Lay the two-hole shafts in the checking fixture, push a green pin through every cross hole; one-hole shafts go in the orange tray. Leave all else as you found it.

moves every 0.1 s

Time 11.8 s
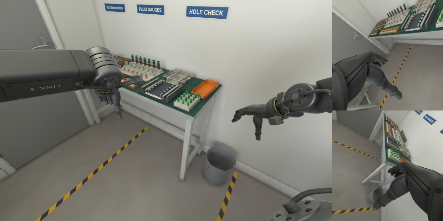C538 R569590344500600500456500590081t513490603i518589604m503590605r489590602l476588586e597500268 L456574350500600500545500410081t513510603i518411604m503410605r489410602l476412586e419519270 E474538

R500499499 L500499498
R500497499 L500497498
R500492499e500494501 L500493499e501494501
R499485498e500486501 L499485499e501487501
R499477498e500478501 L499477499e500479501
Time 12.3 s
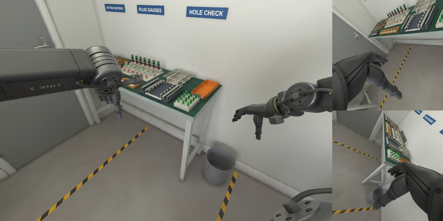C538 R569590344500600500456500590081t513490603i518589604m503590605r489590602l476588586e597500267 L457573350500600500545500410081t513510603i518411604m503410605r489410602l476412586e419518270 E474538

R499470498e500473500 L499470498e500473500
R500465498e500471498 L499465498e501470500
R500466499e500470499 L500466498e501470500
R500468499e500471500 L500469499e501471501
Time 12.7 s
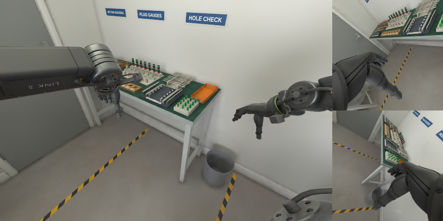C538 R569589344500600500456500590081t513490603i518589604m503590605r489590602l476588586e597500267 L456572350500600500545500410081t513510603i518411604m503410605r489410602l476412586e419518270 E474538

R500471499e500472502 L500471499e501472501
R499471499e500472502 L499472499e501473501
R499471499e500472501 L499471498e500473501
R499471498e500472501 L499471498e500473501
